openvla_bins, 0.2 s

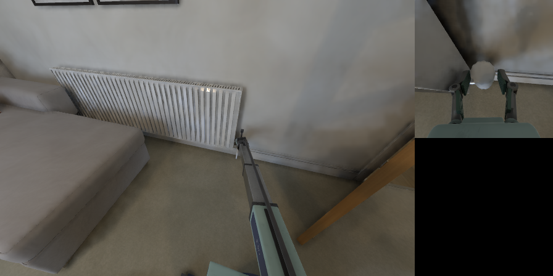R 304 28 1406, 14 0 99, 98 12 -14, 56. Base. Head 17 40. Camera 1177, 0 -76 -65

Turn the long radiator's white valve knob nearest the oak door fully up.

129 128 129 128 128 128 150 128 128 128 128 128
